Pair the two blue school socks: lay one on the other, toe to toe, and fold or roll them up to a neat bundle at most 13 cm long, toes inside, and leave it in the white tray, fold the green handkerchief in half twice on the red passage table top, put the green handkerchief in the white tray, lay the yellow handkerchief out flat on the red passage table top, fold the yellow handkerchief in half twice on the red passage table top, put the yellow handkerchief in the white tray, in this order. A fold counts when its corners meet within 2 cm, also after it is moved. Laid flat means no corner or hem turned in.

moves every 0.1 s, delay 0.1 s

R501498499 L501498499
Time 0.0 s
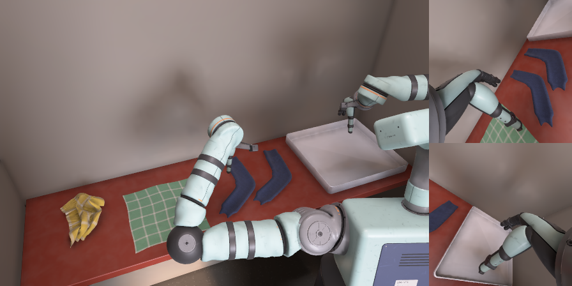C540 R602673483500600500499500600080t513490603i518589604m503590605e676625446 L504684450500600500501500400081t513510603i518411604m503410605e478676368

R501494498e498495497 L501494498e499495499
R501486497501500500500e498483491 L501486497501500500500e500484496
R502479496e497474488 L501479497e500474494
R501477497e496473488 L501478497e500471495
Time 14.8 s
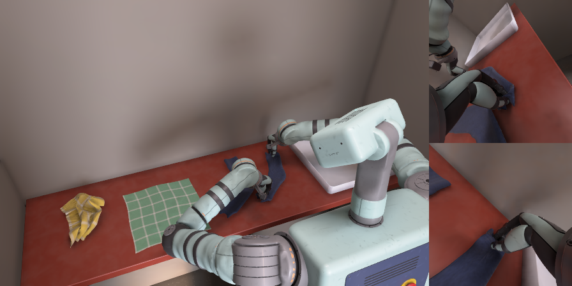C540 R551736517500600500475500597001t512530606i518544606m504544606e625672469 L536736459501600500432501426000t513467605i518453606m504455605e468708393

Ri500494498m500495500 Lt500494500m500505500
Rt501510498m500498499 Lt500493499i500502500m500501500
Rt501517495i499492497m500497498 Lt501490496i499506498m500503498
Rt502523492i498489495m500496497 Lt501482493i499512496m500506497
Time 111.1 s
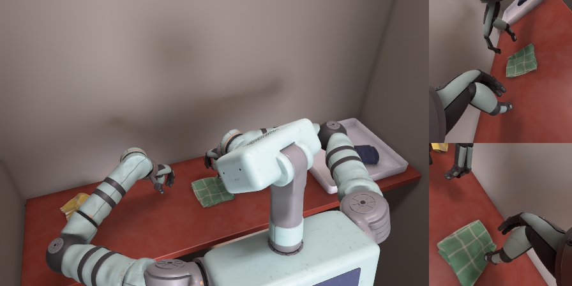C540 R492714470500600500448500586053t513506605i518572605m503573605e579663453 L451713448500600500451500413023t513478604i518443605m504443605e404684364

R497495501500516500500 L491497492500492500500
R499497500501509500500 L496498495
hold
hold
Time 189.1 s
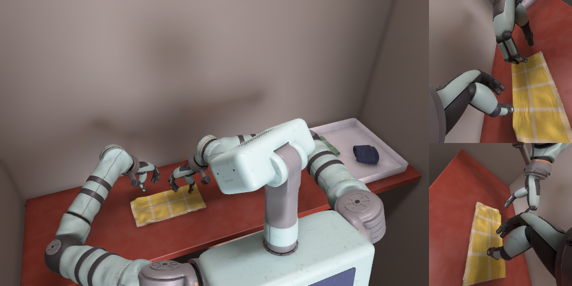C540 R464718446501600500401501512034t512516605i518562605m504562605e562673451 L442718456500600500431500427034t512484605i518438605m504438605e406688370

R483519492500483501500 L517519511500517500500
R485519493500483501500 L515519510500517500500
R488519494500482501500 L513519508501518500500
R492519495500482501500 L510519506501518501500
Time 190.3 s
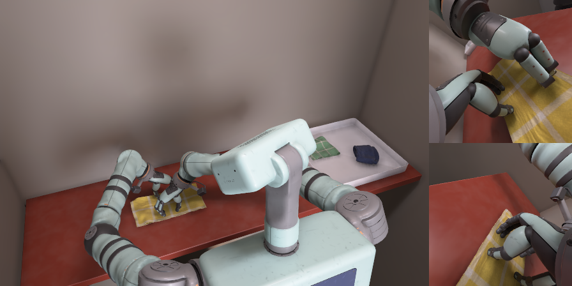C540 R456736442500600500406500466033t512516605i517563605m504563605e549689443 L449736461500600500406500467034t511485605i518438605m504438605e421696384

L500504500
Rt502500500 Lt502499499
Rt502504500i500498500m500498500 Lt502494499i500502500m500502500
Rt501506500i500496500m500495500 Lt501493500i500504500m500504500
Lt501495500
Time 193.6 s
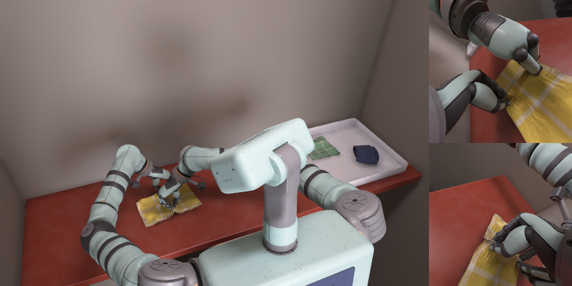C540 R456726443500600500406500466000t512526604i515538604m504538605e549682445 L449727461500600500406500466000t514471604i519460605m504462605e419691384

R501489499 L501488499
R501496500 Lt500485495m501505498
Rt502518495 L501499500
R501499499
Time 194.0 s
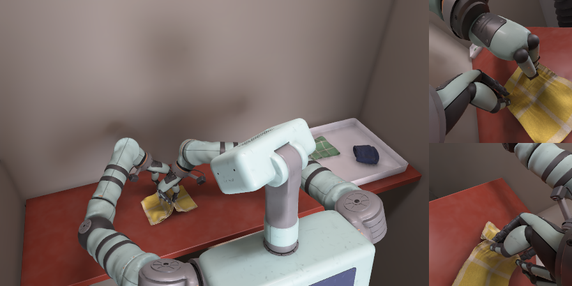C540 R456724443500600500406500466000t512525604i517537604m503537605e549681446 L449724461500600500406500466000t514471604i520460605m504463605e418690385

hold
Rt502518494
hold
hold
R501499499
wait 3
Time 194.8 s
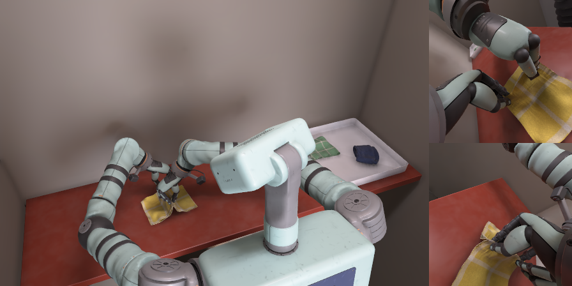C540 R456724443500600500406500466000t512526605i517538604m503538606e549681445 L449724461500600500406500466000t515471604i520460605m505462605e418690385

R502487499 L501487499
R502475499 L501475499
R501469498 L501468499
R501467499 L502467499
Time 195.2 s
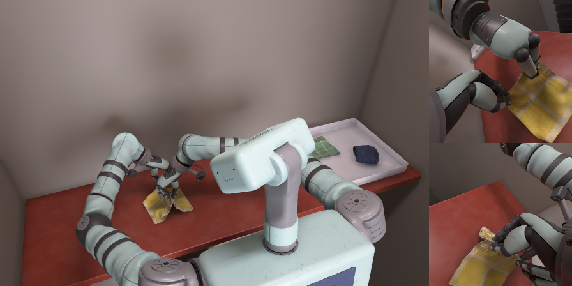C540 R456715442500600500406500466000t512526605i517538604m503538606e549676446 L449715461500600500406500466000t515471604i520460605m505462605e417685386

R502473499 L502473499
R503482500 L503482499
R511494503 L511494503
R521504507 L521504507
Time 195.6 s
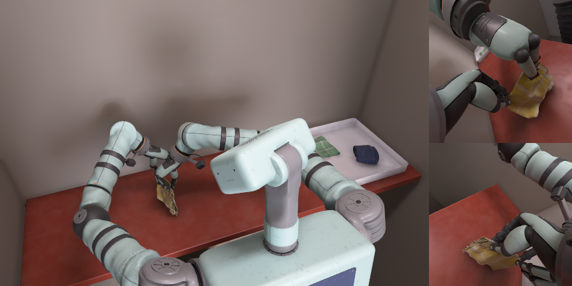C540 R457708443500600500406500466000t512526605i517538604m503538606e551672448 L451708462500600500406500466000t515471604i520460605m505462605e418681387

R530511510 L529511510
R534514511 L534514511
R534517511 L534517510
R532520510 L532520509501500500500
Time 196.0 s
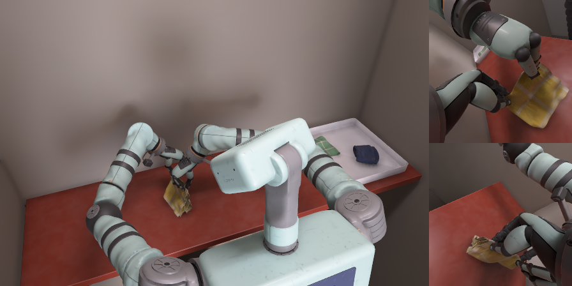C540 R471714448500600500406500467000t512526605i517538604m503538606e565677451 L464714467500600499406500466000t515471604i520460605m505462606e425685393

R531522510 L531522509
R530523510 L530522509
R529525509 L529524509
R528525509 L528525509
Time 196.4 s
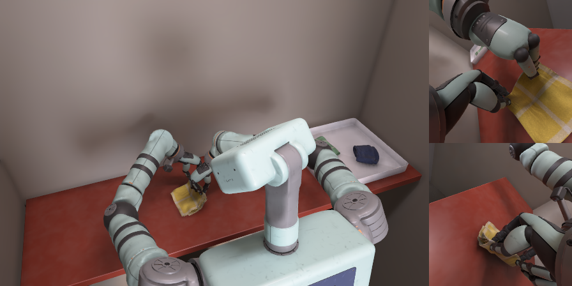C540 R484726453500600500406500466000t512526605i517538604m503538606e577684451 L478726472500600500406500466000t515471604i520460605m505462606e434690397

R528522509e523511497 L528522509
R528518509e523508497 L528518508
R524513507 L524512506
R518508505 L518507505
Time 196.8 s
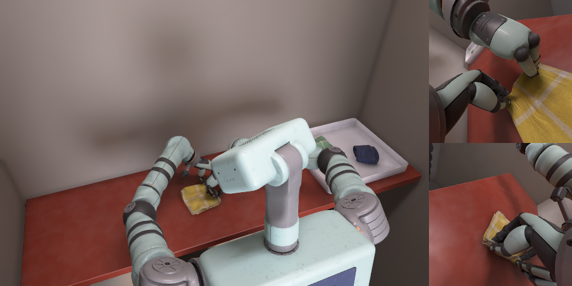C540 R496734457500600500406500466000t512526605i517538604m503538606e588688450 L489734476500600500406500466000t514471604i520460605m505462606e445693401

R509503502 L510503502
hold
R500499499 Li496510496
hold
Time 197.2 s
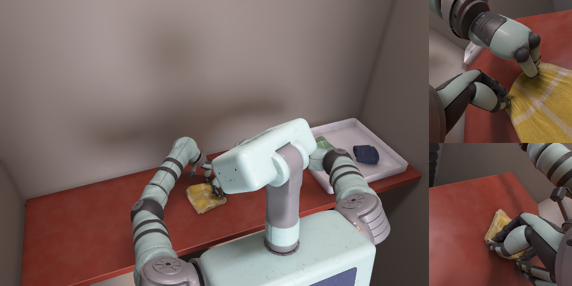C540 R499735458500600500406500466000t512526605i517537604m503538606e590689449 L492735477500600500406500466000t514471604i518459605m505462605e448693402

hold
Lt500484495i499511495m499505497
R500499499 L499498498
hold
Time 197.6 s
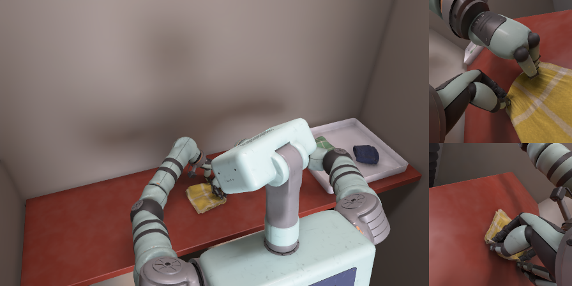C540 R499735458500600500406500466000t512526605i517537604m503538606e590689449 L492735477500600500406500466000t514470604i517458605m503463605e447693402

L499498498
Li500513494
hold
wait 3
Rt502516495i499494497m501497497 Lt501487495i502511496m501501498
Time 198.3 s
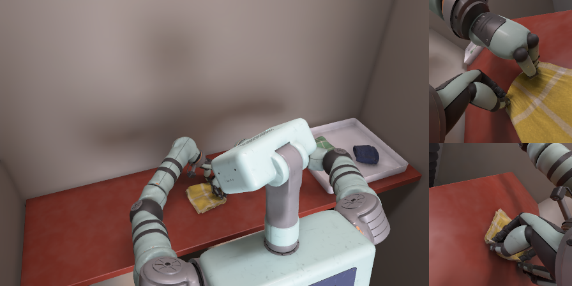C540 R499735458500600500406500466000t512526605i517537604m503538606e590689449 L492735477500600500406500466000t513470604i515458605m503464605e447693402

Rt501507497i500504500m500506499 Lt500496498i502501499m500492500
Rt501499500i501516502m500514501 Lt499505500i502486501m500485501
Rt501496500i501518501m500517501 Lt498508500m500482501
Rt501493501i501517500m501514500 Lt499509501i499483500
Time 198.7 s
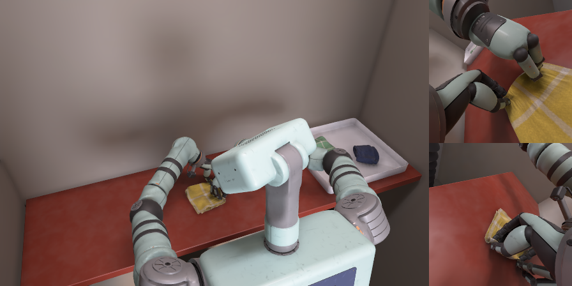C540 R499735458500600500406500466010t513526604i517549605m503550606e590689449 L492735477500600500406500466010t513473604i518450606m503451605e447693402

Rt500495500i500508500m501507499 Lt499505501i500493499
Rt500498500 Lt500502500
hold
Ri500499500 Li500501500
hold
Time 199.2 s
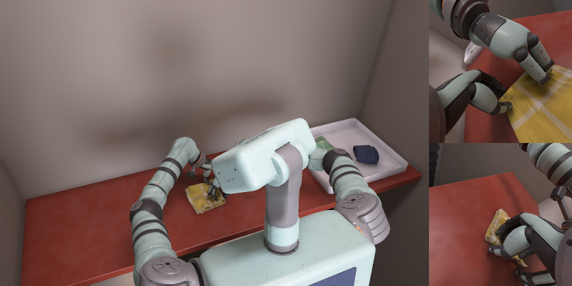C540 R499735458500600500406500466022t513522604i517557605m504557605e590689449 L492735477500600500406500466022t513478604i518443605m503444605e447693402

R500497499 L500496498
R500495499 L500491498
R500493499 L499485498
R500492499 L499482498
R499491499500505500500 L497480496500497500500
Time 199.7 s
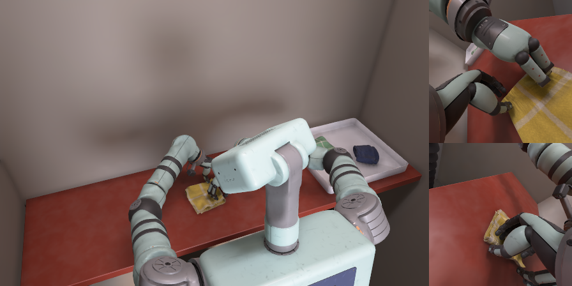C540 R499734458500600500406500466022t513522604i518557605m504557605e590687450 L492731477500600500406500466022t513478604i518444606m503444605e446691402

R499490499500513500500t500499500i500501500m500501500 L493479494500493500500
R499489499500517500500t500494500i500507500m500507500 L489480491500491500500
R499489499500518500500t500488500i500512500m500512500 L484481487500491500500
R498489499500518500500t500486500i500514500m500514500 L480485484500491500500
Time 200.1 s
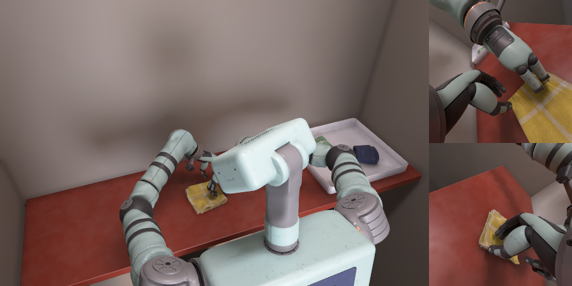C540 R499730458500600499401500486028t513519605i518560605m504560605e593684450 L488723474500600500410500456022t513478604i518444606m503444605e436689399

R498488500501518500500t500489500i500510500 L477490482500491500500
R497487501501518500500 L476493481500491499500
R496486502500518500500 L476494481499491499500
R494486502500518500500 L476494482499491500500
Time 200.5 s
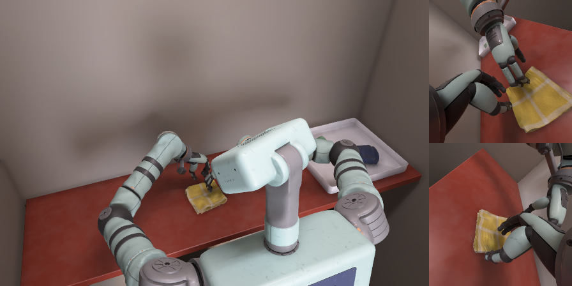C540 R497725459500600500401500514052t513507605i518572605m504572605e593679451 L478719466500600501417500444022t513478604i518444606m503444605e424690390

R493487502500518500500 L475495482500491500500
R492487503500518500500 L475495481500491500500
R492488504500518500500 L476494481499491500500
R491489504500518500500 L476494482499491500500
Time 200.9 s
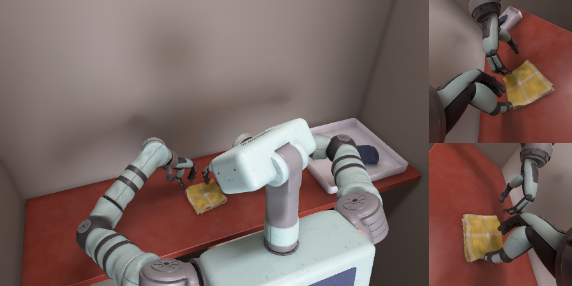C540 R494720461500600500409500541053t513506605i518572605m504572605e589675452 L466717458500600501426500433022t513478604i518444606m503444605e414689380

R491490504500518500500 L477494482500491500500
R492491504500519500500 L477494482500491500500
R492493504500519501500 L476494482500491500500
R492493504500518500500 L477495482500491500500
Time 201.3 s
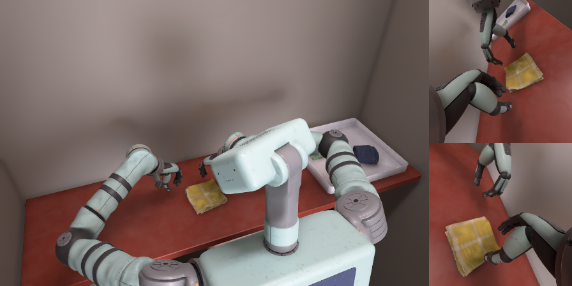C540 R490716463500600500424500565053t513506605i518572605m504572605e582672453 L456715451500600501437501423022t513478604i518444606m503444605e406687369

R492493503500518500500 L479495484499491500500
R494494503501518500500 L482495486499491500500
R495494503501518500500 L484495487500491500500
R495495503500518500500 L486496488500490500500
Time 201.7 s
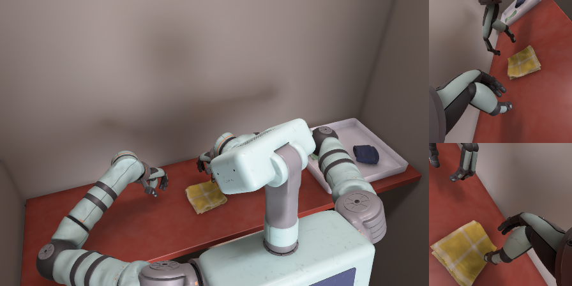C540 R486714465500600500445500583053t513506605i518572605m504572605e573669453 L446714444500600500448500414022t513478604i518444606m503444605e400684360

R495495502500518500500 L488496490500490500500
R497496501500513500500 L492497493500494501500
hold
L502498500499499500500
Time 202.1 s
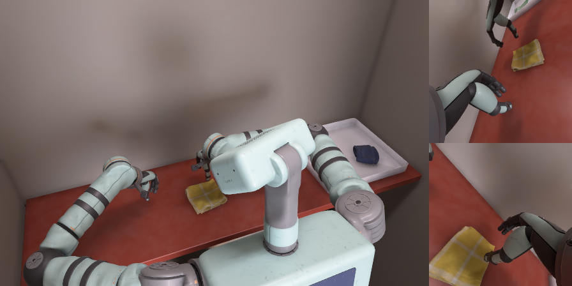C540 R484713466500600500465500594053t513506605i518572605m504572605e568666453 L441713440500600501458500409022t513478604i518444606m503444605e399682355

hold
hold
hold
hold
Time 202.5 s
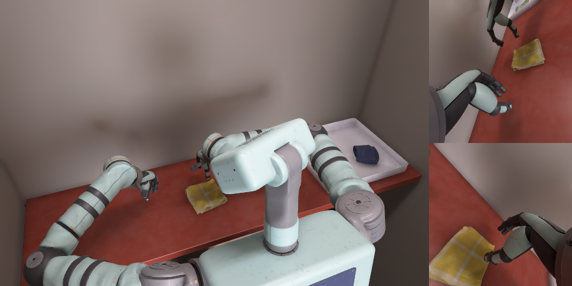C540 R484713466500600500464500593053t513506605i518572605m504572605e568666453 L442713441500600500459500409022t513478604i518444606m503444605e399682356

hold
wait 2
R501511499500499500500
R500524499500497500500
R499532500500496500500
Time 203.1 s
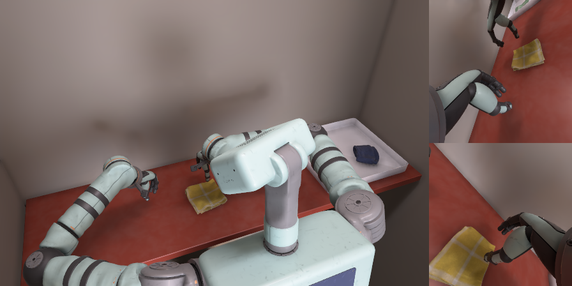C540 R484717466500600500463500593053t513506605i518572605m504572605e568670452 L442713441500600500459500409022t513478604i518444606m503444605e399682356

R500536500500496501500
R500534499500496501500
R501528499501496500500
R501521499 L502498499
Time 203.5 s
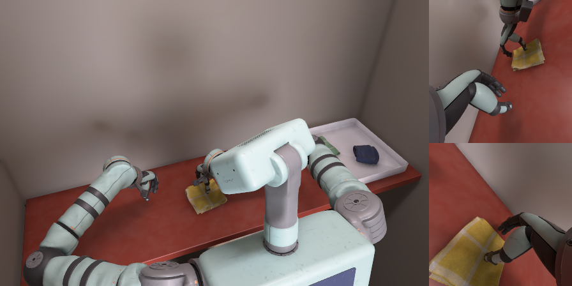C540 R483732466500600500457500590053t513506605i518572605m504572605e568680451 L442713441500600500459500409022t513478604i518444606m503444605e399682356

R501514499
R501506499
hold
hold
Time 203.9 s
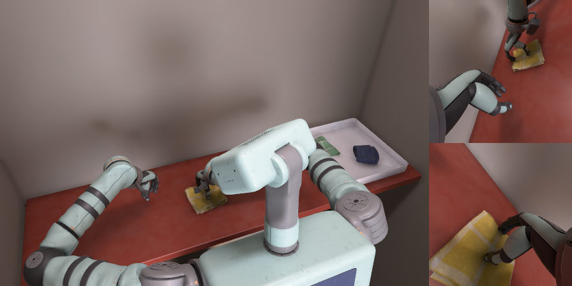C540 R483736466500600500456500590053t512506604i517573605m503572605e568682451 L442712440500600500459500409022t513478604i518444606m503444605e399682356

Rt500504500i500497500m500497501
Rt500506500i500495500m500495501
Ri500495500
Ri500495500m500495500
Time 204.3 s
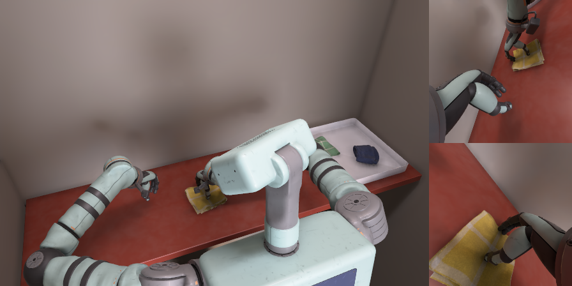C540 R483736466500600501456500590051t512507604i517570605m503571605e568682451 L442713440500600500459500409022t513478604i518444606m503444605e399682356

Ri500495500m500495500
Ri500495500m500495500
Rt501501500i500495500m500496500
Ri500495500m500496500
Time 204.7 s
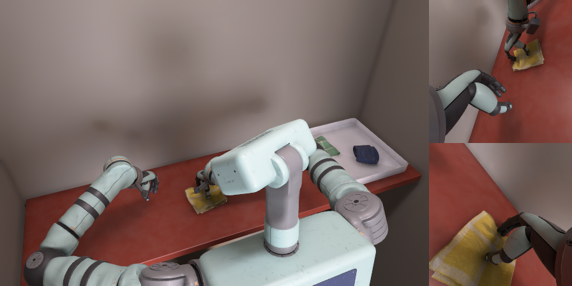C540 R483736466500600500456500590046t512507604i517566605m503565605e568682451 L442713440500600500459500409022t513478604i518444606m503444605e399682356

Ri500495500m500496500
Rm500496500
Ri500495500m500496500
Rm500496500
Ri500495500m500496500
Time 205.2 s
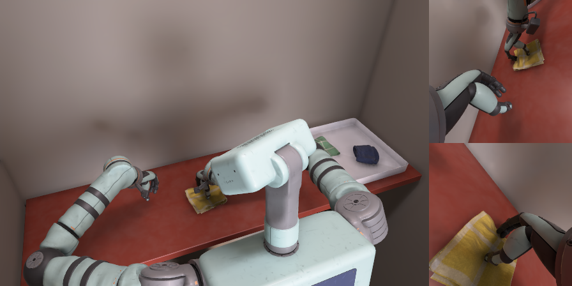C540 R483736466500600501456499590043t512506604i517563605m503561605e568682451 L442713440500600500459500409022t513478604i518444606m503444605e399682356

Rm500496500
Ri501495500m500496500
hold
Ri500495500m500496500
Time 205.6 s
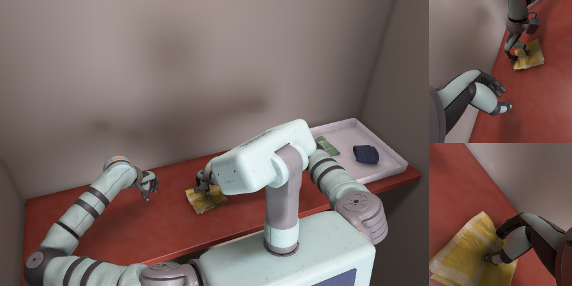C540 R483736466500600501456499590039t512506604i518559605m503557605e568682451 L442713440500600500459500409022t513478604i518444606m503444605e399682356

R502504499i500495500
Rm500496500
Ri500495500m500496500
Ri500495500
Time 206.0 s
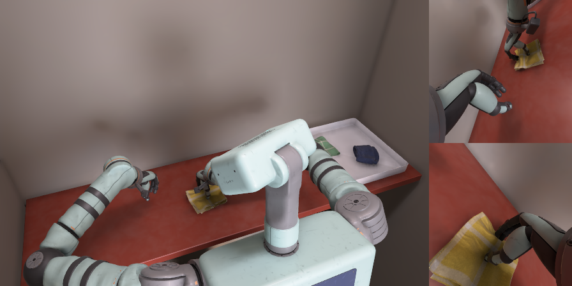C540 R483736466500600501456499590035t512506604i518555605m503553605e568682451 L442713440500600500459500409022t513478604i518444606m503444605e399682356

Rm500496500
Ri500495500m500496500
Ri500495500
Ri500495500m500496500
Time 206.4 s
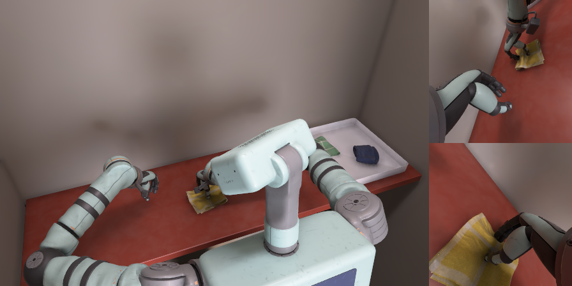C540 R483736466500600501456499590030t512506604i518550605m504548605e568682451 L442713440500600500459500409022t513478604i518444606m503444605e399682356

Ri501500500m500496500
Ri500502500
Ri500502500m500496500
hold
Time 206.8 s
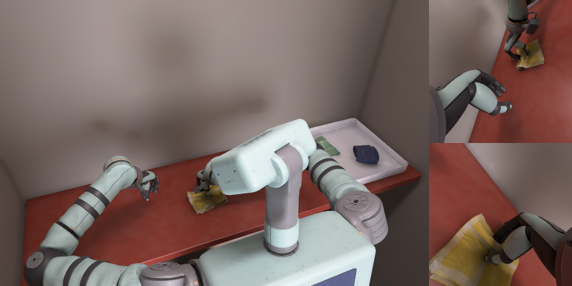C540 R483736466500600500456500590026t512507604i518547605m504544605e568682451 L442713440500600500459500409022t513478604i518444606m503444605e399682356

Rm500496501
Rm500498501
Rt501513500i500498500m500499500
Rt501521498i500493497m500498498
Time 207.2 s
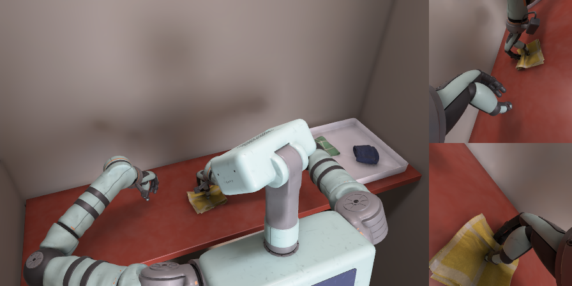C540 R483736466500600500456500590024t512506604i518547605m504541605e568682451 L442713440500600500459500409022t513478604i518444606m503444605e399682356

Rt502526496i499489496m500496497
Rt502524495i499490496m500495497
Rt502518496i499493498m501495499
Ri500494498m501495499
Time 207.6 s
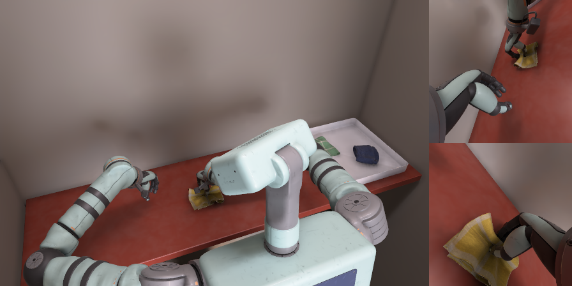C540 R483737466500600500456500590002t513523603i517539602m504538603e568682451 L442713440500600500459500409022t513478604i518444606m503444605e399682356

Rt502514497i500493498m501495499
R501502500t502515496i500492498m500495499
R501495500
R501486499t501517495i499491496
